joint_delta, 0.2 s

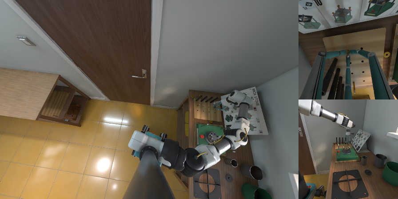R joints 62 49 -61 43 -107 81 15, 624 -499 49, 0 0 -100, -91 41 0, 9, tips 0 -11 199, 9 5 200, -10 5 199. Torso joints 438. Base. Camera 34 11 1137, 34 15 -93, 39 -92 -1

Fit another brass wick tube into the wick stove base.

R500500500500500500500491t500504500i495498500m502498500 B500500500
